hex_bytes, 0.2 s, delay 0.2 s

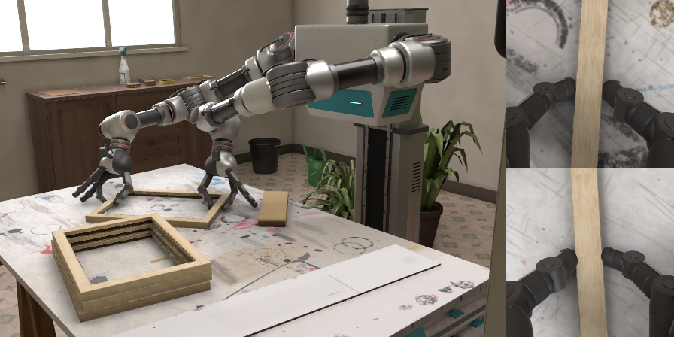R -415 491 1495, -12 84 -53, -98 -2 19, 16, tips 0 -18 144, 23 97 134, 0 16 145, -23 96 135. L -107 491 1441, -9 84 -54, -98 2 19, 19, tips 0 19 144, 23 -100 132, 0 -18 146, -23 -100 132. Base. Camera 511, -1 26 96, 100 2 0

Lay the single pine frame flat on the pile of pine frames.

8327FA7BB800800800FEC8008008008007EF8078008008008007F480982C7FB7BE800800800FE48007EF7F880083682580081D7EB800836825800800800
